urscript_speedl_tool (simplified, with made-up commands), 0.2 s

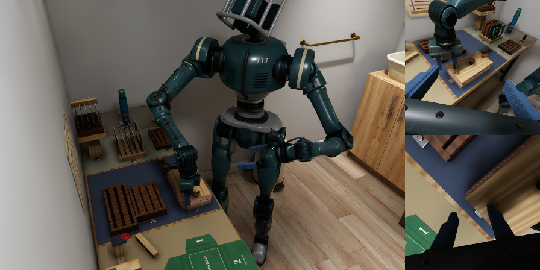R -60 906 934, 0 100 0, 9 0 100, 49. L 157 716 941, -82 42 38, 44 5 89, 110. Base. Camera 980, 0 55 84, 100 1 0

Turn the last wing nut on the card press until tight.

right: speedl(in_tool([-0.002, 0.080, 0.002, 0.00, 0.00, 0.36]), a=5)
right: rq_move(140)
left: speedl(in_tool([0.000, 0.000, 0.000, 0.00, 0.00, 0.00]), a=5)
left: rq_move(0)
set_base([0.000, 0.000, 0.00])
